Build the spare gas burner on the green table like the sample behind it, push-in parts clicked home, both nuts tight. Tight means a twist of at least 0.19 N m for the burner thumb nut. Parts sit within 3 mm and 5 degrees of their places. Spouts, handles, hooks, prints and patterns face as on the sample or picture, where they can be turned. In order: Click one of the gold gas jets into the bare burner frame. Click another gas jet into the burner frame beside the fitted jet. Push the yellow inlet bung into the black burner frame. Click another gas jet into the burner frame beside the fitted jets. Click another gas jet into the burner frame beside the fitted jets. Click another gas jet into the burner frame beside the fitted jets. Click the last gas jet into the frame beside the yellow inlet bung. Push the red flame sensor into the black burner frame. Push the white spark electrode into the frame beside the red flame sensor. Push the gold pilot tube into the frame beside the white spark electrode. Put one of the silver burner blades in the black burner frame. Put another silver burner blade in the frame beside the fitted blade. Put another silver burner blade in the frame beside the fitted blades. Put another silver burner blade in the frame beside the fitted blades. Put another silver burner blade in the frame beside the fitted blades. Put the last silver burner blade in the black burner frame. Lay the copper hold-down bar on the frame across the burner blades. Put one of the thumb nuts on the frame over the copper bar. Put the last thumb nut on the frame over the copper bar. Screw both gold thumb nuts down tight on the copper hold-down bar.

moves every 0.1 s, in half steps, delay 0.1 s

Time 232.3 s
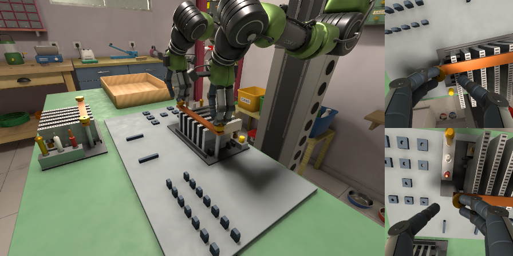C528 R486552405501600499573499432033t500476646i512527648m488525647e544500468 L517553361500600499467501594031t500523646i512476647m488474647e597502388

R495496481499354502500i500496498m500498499 L486496485500358502500i500502499
R498498478499354502500 L487498483500356502500
R502498477499354502500i500498499 L490500478500356502500
R506500476499360502500 L494500477499362502500
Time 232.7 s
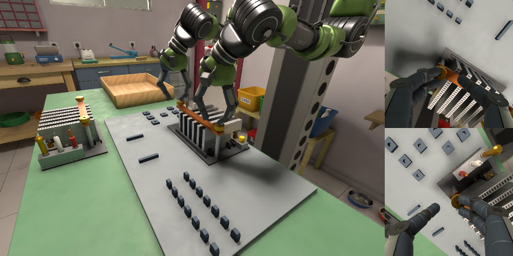C528 R486552401501600500600499508030t500476646i512524647m488523647e548503476 L514552358501600500409501541029t500523646i512477647m488477647e605504393

R506506484497396503500 L498506484499400502500
R504514493496448501500 L500514494499448502500
R500514506498520500500 L501514506498520500500
R494510516500580500500 L502510516498578500500m500501500
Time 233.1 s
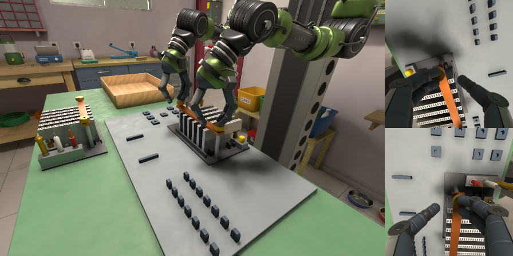C528 R486553398500600500575500566030t500476646i512523646m488523646e550503480 L513553355500600501402500479029t500523646i512478646m488477646e608504396

R491510523500622500500 L504510524500620500500
R492508525500640500500m500501501 L505510526500638500500
R496508526500648502500i500503502 L511508526502646501500i500498502
R501508529500650502500i500504502m500502502 L515508525502648501500m500497502
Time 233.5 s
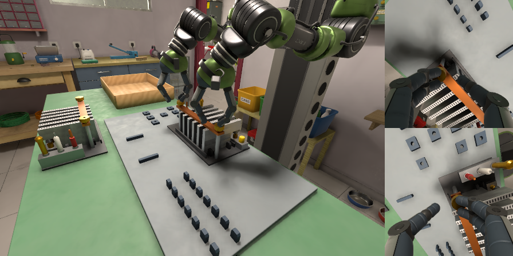C528 R486553401501600499598499518027t500476646i512520645m488521645e548503476 L514553358501600499405502531027t500523646i512479645m488480645e605504393

R507508527502652501500 L520508520502648501500i500497502m500496502
R513508526502648501500i500505503 L523508517504644501500m500496502
R511508520505612503500i500506503m500502502 L518508512504610501500i500497502
R507508513505566503500 Lm500495502
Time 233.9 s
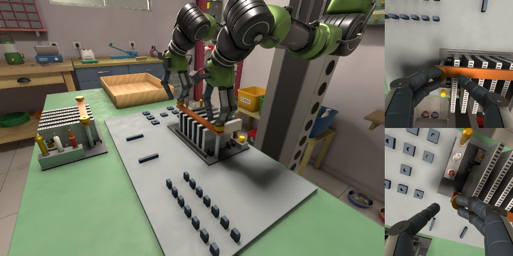C528 R486553405501600498578498438027t500476646i512520646m488521646e544500468 L517553360500600497459502591027t500523646i512479646m488480646e598502389

Ri500507503m500502502 L506508507504526499500i500497502m500495502
Ri500507502m500502502 Li500497502m500495502
Lm500495502
Ri500508502m500503501
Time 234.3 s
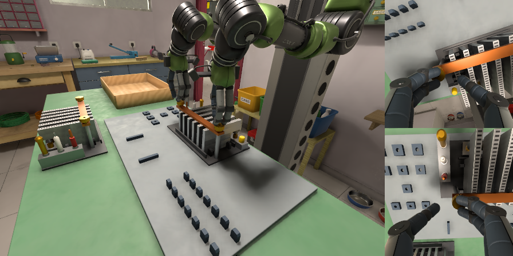C528 R487553406500600498558499419028t500476646i512521647m488522647e542499466 L518553361500600498485502599028t500523646i512477647m488478646e595501387

hold
R501506504 L502506501
R501498504i500508502 L502500501
R498492500502484501500 L500494500504484501500
R494492493502440501500 L493494498502442501500
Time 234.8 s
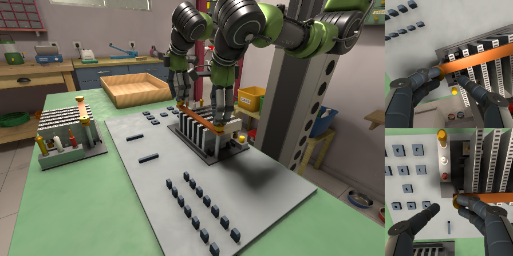C528 R487553406500600499558499419030t500476646i512522647m488523647e542499466 L518553361500600498486502599029t500523646i512477647m488477647e595501387

R490494486500396502500m500501500 L486494493502398501500
R491496482500366502500i500498499m500498499 L483496490500370502500i500499500
R495496481499356502500i500495498 L484496487500360502500i500501499m500501499
R498496478499354502500i500494498 L486498485500358502500m500503499
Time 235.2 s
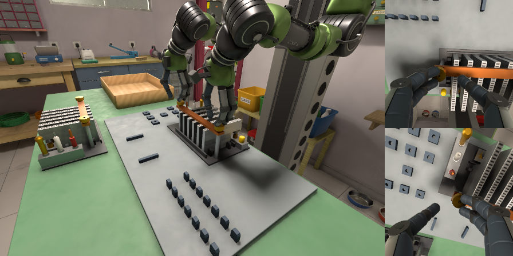C528 R486552404501600500589499454033t500476646i512528648m488524647e545501470 L516552360501600499443501582031t500523646i512476648m488474648e600503390

R500498477499354502500 L489498480500356502500
R504498476499354502500 L492498477499356502500i500501499m500502499
R505502480497372503500 L496502478499374502500
R505510486497416503500 L498510486499418502500
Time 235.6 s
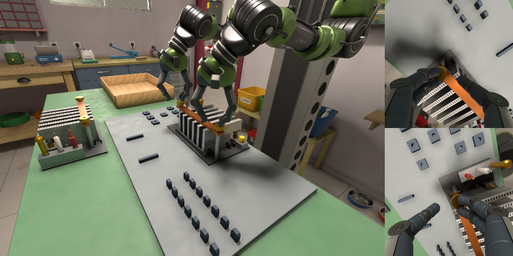C528 R486552400501600501593499537030t500476646i512523646m488523647e549503478 L514552357502600501401502512029t500523646i512477647m488477647e607504394

R501516498496476501500 L500516498499476502500
R499514511500546500500 L501514512498546500500
R495510520500600498500 L504512522500596500500
R492510525500632500500 L505510526500630500500i500499501
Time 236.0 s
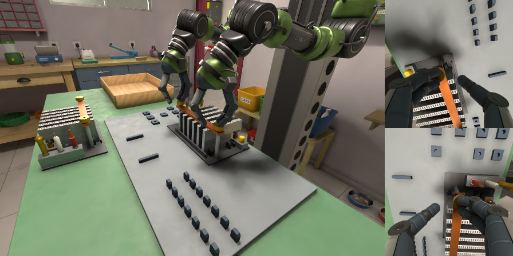C528 R486553398500600500579500561028t500476646i512521646m488522646e550503479 L514553355501600500401501485028t500523646i512478646m488478646e608504395

R494508524500646500500i500503501 L507510527502642500500m500498502
R499508527500650502500i500504502m500502502 L511510526502646501500m500497502
R503508528502650501500i500505502m500502502 L517510525502648501500i500497502
R509508527503650503500m500503502 L521510519504648501500m500496502
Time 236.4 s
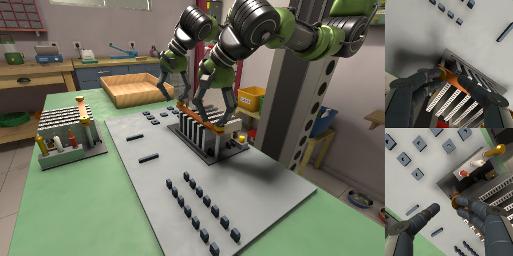C528 R485553402502600499599498488027t500476646i512520645m488521646e547502474 L515553359502600498418502557027t500523646i512479645m488480645e603503392

R512506524505636503500i500506503 L523506517504634501500i500497502m500495502
R510496516505594503500 L518498512504592501500
R504490507504536501500m500503502 L508492506504534501500i500496503m500494503
R495492497502462501500i500506502 L496492501504462501500i500497502
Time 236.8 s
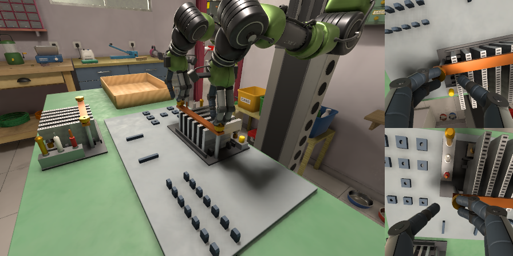C528 R487553405500600499564499423028t500476646i512521646m488522646e543499466 L517553361500600498479502598028t500523646i512478646m488479646e596502388

R491492488500404502500 L486494495502406501500
R492496484500370502500i500500499m500499499 L483496492502372501500
R495496481500356502500i500497499m500498499 L484496487502360501500i500501499m500499500
R497498480499354502500i500497499 L488496485500356502500i500502499m500501499
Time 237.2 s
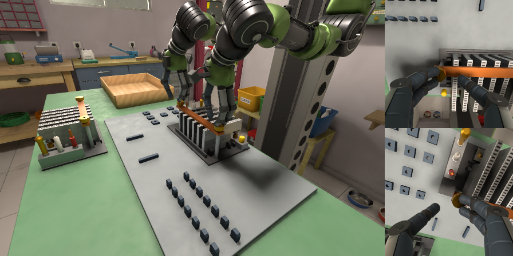C528 R486552404501600500588499452032t500476646i512526648m488524648e545501470 L516553360501600499445501583031t500523646i512475648m488474648e600503390

R500498477499354502500i500498499 L489498480500356502500i500502499m500503499
R504498476498354500500 L492498477499356502500m500503498
R507500478497368503500 L495502479499372502500m500502499
R505508486497410503500 L498508486499412502500
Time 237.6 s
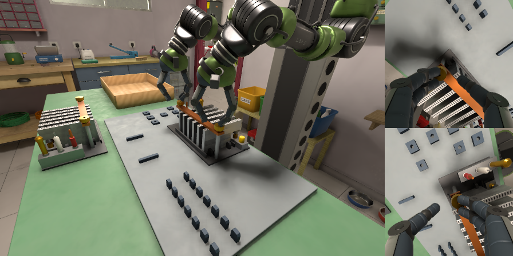C528 R486552400501600501594498535030t500476646i512523647m488523647e549503477 L514552357502600501401502514030t500523646i512477647m488476647e607504394

R501516498496468501500 L500516498499470502500
R498514509498540500500 L502514510498538500500
R494512518500594498500 L503512520500592500500
R491510523500630500500 L505512526500626500500
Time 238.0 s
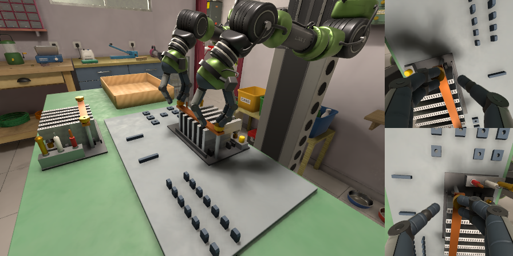C528 R486553398500600500578500562029t500476646i512521646m488522646e550503480 L514553355500600500401500484028t500523646i512478646m488478646e608504395

R492510525500644500500 L505510528502642500500m500497501
R497508528500650502500i500504502 L511510526502648501500i500498501
R503508528502652501500m500502502 L517510525504648501500m500496501
R509508527502652501500i500504502 L521510519504648501500m500496502
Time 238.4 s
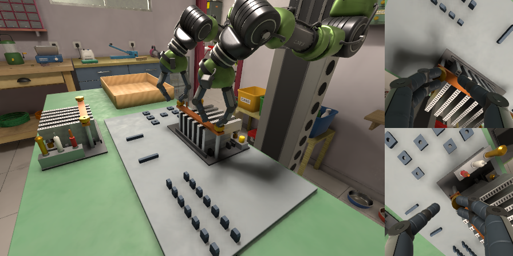C528 R485553402502600499600498491027t500476646i512520645m488521646e547502474 L515553359502600498417502555027t500523646i512479646m488480645e603503392

R512508524505640503500i500505502m500503501 L523508517504636501500i500497501m500495502
R511508518505598503500 L518508512504596501500i500497502
R505508511505552503500i500506503m500503502 L511508510506552500500m500494502
Li500497502m500494502
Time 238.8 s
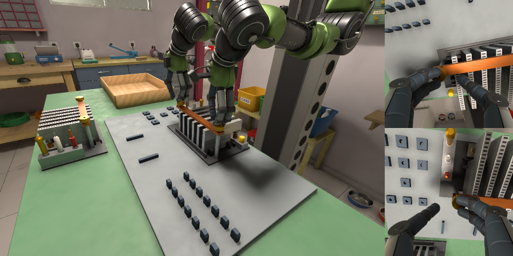C528 R487553405500600498564498423028t500476646i512521646m488522646e543499466 L517553361500600498478502597028t500523646i512478646m488479646e596502388

Lm500494502
R501510504502504501500i500506502 L503510503i500498502m500495502
Rm500502501 Lm500495503
Ri500506502
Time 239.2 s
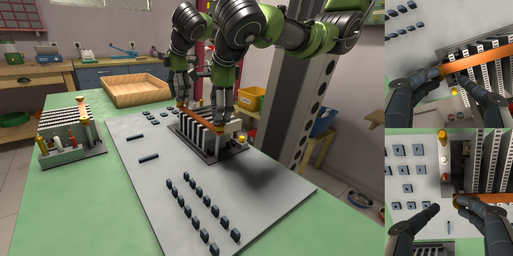C528 R487553406500600499558499419029t500476646i512521647m488523647e542499466 L518553361500600499486501599029t500523646i512477646m488478646e595501387

L502510501502502500500
R500504502i500507502 L502506501m500495502
R500496502 L502496501
R498492499502472501500 L498494500502472500500
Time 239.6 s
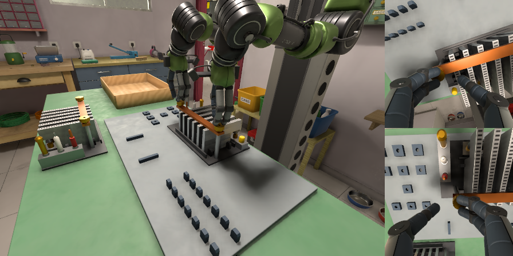C528 R487553406500600499558499418029t500476646i512522647m488523647e542499465 L518553361500600498486502599029t500523646i512477647m488478647e595501387

R494494491500426502500 L491494496502428501500
R490494484500384502500m500499500 L485494491502386501500i500501500
R493496481500362502500i500498499m500499499 L485496489502366501500i500501499
R495496481500354502500i500496499 L486496487500358502500m500500499
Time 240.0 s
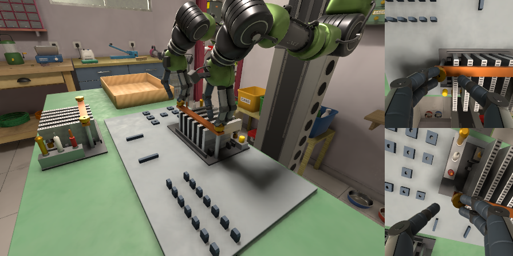C528 R486552404501600499587499450033t500476646i512528648m488524648e545500469 L516553360501600499446501584031t500523646i512476648m488474648e599502389

R498498478499354502500i500495498m500499499 L488498485500356502500i500501499m500503498
R502498477499354502500 L489498480499356502500m500504498
R506500476496354501500 L492498477499358502500
R506504482497384503500 L495504481499386502500
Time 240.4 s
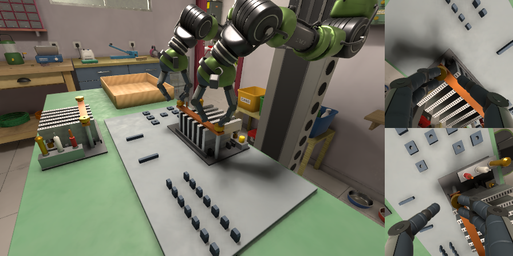C528 R486552400501600501595499533030t500476646i512523647m488523646e549503476 L514552357502600501401502516029t500523646i512477647m488476647e606504394

R503512489497430503500 L499512490499432502500
R500516502498498500500 L500516502499498502500
R497512513500564498500 L502512514498562500500
R493512520500612498500 L504512522500610500500
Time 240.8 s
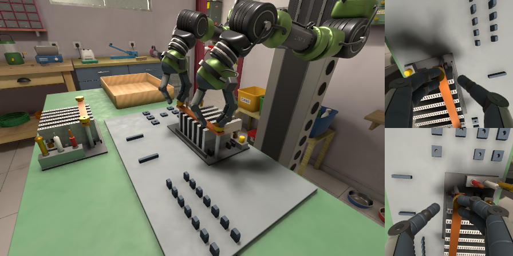C528 R486553398500600500578500563029t500476646i512522646m488522646e550503480 L514553355500600500401500483029t500523646i512478646m488478646e608504396

R492510525500638500500i500502501m500501501 L505510526500634500500m500499501
R494508526500646502500i500504502m500502502 L509510527502644501500
R499508527501650504500 L513510526502648501500i500497502m500497502
R505508528503650503500i500505502m500503502 L518508522502648501500m500496502
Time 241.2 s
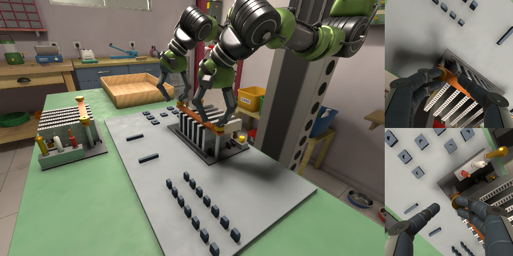C528 R485553402502600499600498493027t500476646i512520645m488521645e548502475 L515554359501600498415502553027t500523646i512479645m488480645e604504393

R511508526502652501500i500505502m500503502 L521508519504648501500
R512504522502626501500i500506503 L520504513504622501500i500497502m500495502
R508494515503580503500 L515496509506578499500
R501492504505512503500i500506503m500503502 L503492505504512499500i500496502m500495502
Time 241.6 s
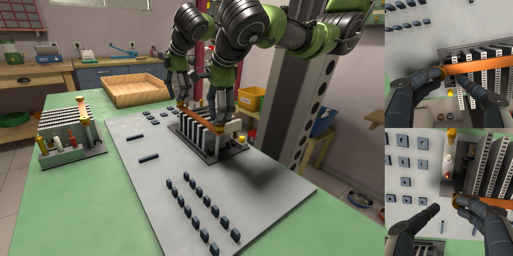C528 R487553405501600498565498424028t500476646i512521646m488522646e543500467 L517553361500600498477502597028t500523646i512478646m488479646e597502388

R494492493502442501500i500506502 L492492500502444500500m500495502
R492494485500390502500i500505501 L484494494502392501500
R493496481500364502500m500498499 L483494490500366502500m500501499
R495496481500356502500i500500499 L486496487500358502500i500501499m500503499
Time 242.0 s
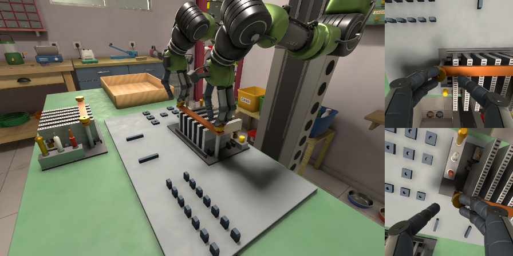C528 R486553403501600500591499458032t500476646i512527648m488524648e546501471 L515553360501600499439501579031t500523646i512475648m488475648e600503390

R496496478499354502500i500497499 L488496485500358502500i500502499
R500498477498354500500i500496499 L491498480499356502500i500502499
R506500476498354500500i500497499 L494498477499356502500
R507504480497380503500 L497504480499382502500
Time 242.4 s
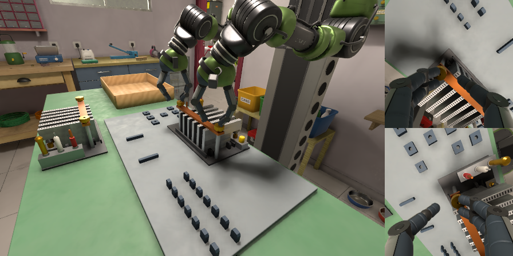C528 R486552400501600501595498531030t500476646i512524647m488523647e549503476 L514552357502600500402502518029t500523646i512477647m488477647e606504393

R505512488497424503500 L499512488499426504500
R500514500496490501500 L500516500499492502500
R497512513498558500500 L502512514498558500500
R493512520500608500500 L502512522500606498500
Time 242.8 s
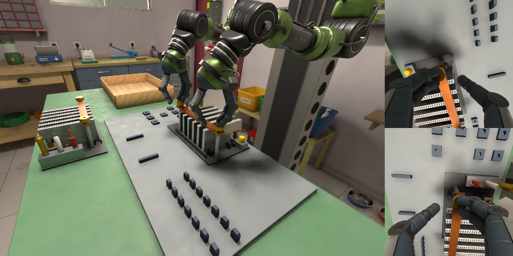C528 R486553398500600500577500564029t500476646i512522646m488522646e550503480 L514553355500600500402500482029t500523646i512477646m488478647e608504396

R492510525500636500500 L503512526500632500500m500499500
R494510526500646500500m500502501 L506510525502644501500m500497501
R499510527500650502500i500504502 L513510526502648501500
R505508528502652501500i500505502m500503502 L516510523502648501500m500496501
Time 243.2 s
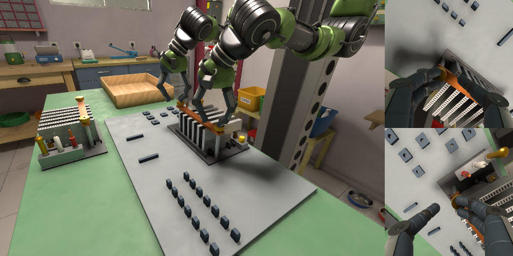C528 R486554402501600499600499495027t500476646i512519645m488521645e548502475 L515554358502600499414502552027t500523646i512478646m488480646e604504393

R509508527502652501500 L521510519504648501500
R512508524505630503500i500506503m500504502 L520508515506626500500m500496502
R508508516505584503500i500507503 L515508511506582500500i500499502m500495502
Rm500504502
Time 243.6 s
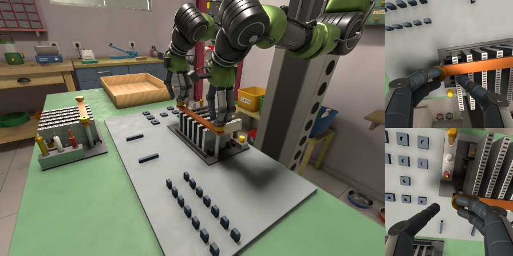C528 R487553405500600498566498425028t500476646i512520646m488522646e544500467 L517554361500600498476502597028t500523646i512477646m488479646e597502388

Ri500507503 L503508505504514501500m500495502
hold
Ri500508502 L503510503
hold
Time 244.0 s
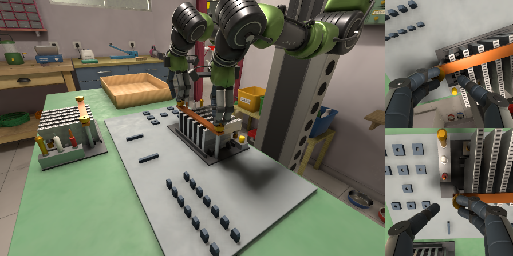C528 R487553406500600499558499419029t500476646i512521646m488523647e542499465 L518553361500600498485502599029t500523646i512476647m488478646e595501387

hold
R501502504i500508502 L503502503i500501502
R500494502502498501500 L500494502504496499500i500501501
R497494497502460501500 L496494499502460500500m500496502
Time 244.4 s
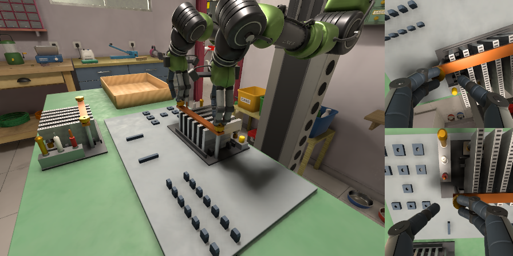C528 R487553406500600499558499419030t500476646i512523647m488523647e542499465 L518553361500600498485501599030t500523646i512477647m488477647e595501387

R493494489500414502500 L487494497502414500500i500501500
R492496484500376502500i500503501m500499500 L483496492500378502500m500501500
R493496481500358502500i500501500m500498499 L483496490500362502500i500500499m500502499
R497496480499354502500i500497499 L486496485500358502500m500503498
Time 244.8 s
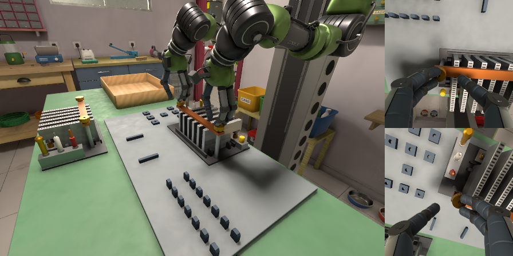C528 R486553403501600500590499456033t500476646i512529648m488524648e545501469 L516553360501600499441501581030t500523646i512477647m488474648e599503389

R498498478499354502500i500495499 L487498483500358502500
R502498477498354500500i500495499 L493498479500356502500
R506500476499360502500 L496500476499362502500
R506506484497396503500 L497506482497398503500
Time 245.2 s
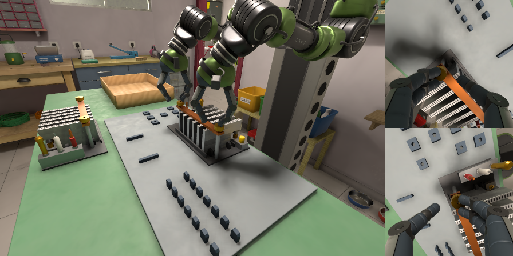C528 R486553400501600501592498539030t500476646i512524647m488523647e549503477 L514553357502600501401502510029t500523646i512478647m488477646e606504394

R502514493497448503500 L498514492497450503500
R498516507498520500500 L500516506499520502500
R494514516500580498500i500499500 L503512518500578500500
R491512523500622498500 L504512524502620500500m500500501
